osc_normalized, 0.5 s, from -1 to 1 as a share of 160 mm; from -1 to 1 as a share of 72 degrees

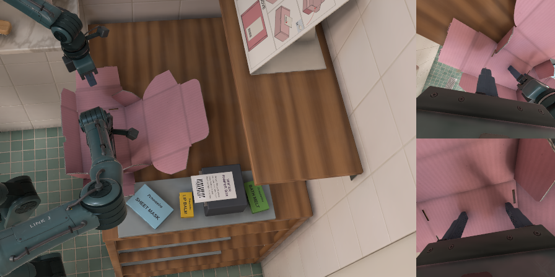R 448 40 776, 14 -4 -99, -26 -97 0, 85. L 466 221 873, 12 -24 -96, 1 -97 24, 0. Base. Camera 316 -525 2156, 27 32 -91, 90 -43 11

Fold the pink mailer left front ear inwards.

[0.000, 0.000, 0.000, 0.000, 0.000, 0.000, -0.55, -0.634, 0.199, -0.180, 0.118, -0.125, -0.173, 1.00, 0.000, 0.000, 0.000]
